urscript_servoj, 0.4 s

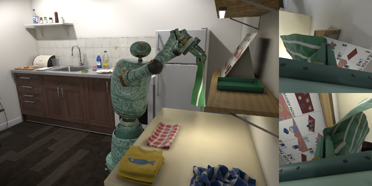R joints 125 31 -61 94 114 -132 12, 597 -172 1255, 76 0 -65, -65 0 -76, 4. L joints 134 25 -74 89 113 -120 12, 601 110 1257, 76 0 -64, 64 0 76, 2. Torso joints 216. Base. Camera 709 -1559 1392, -35 90 -27, 94 35 -2
servoj([2.1858, 0.5459, -1.0607, 1.6413, 1.9980, -2.2990, 0.2016]) # right
rq_move(247) # right
servoj([2.3439, 0.4330, -1.2908, 1.5565, 1.9709, -2.0913, 0.2050]) # left
rq_move(250) # left
set_torso([0.216])
set_base([0.000, 0.000, 0.0000])

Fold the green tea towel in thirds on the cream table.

servoj([2.1731, 0.5468, -1.0499, 1.6295, 1.9779, -2.2912, 0.1773]) # right
rq_move(254) # right
servoj([2.3339, 0.4265, -1.2873, 1.5409, 1.9530, -2.0837, 0.1891]) # left
rq_move(255) # left
set_base([0.000, 0.000, -0.0002])
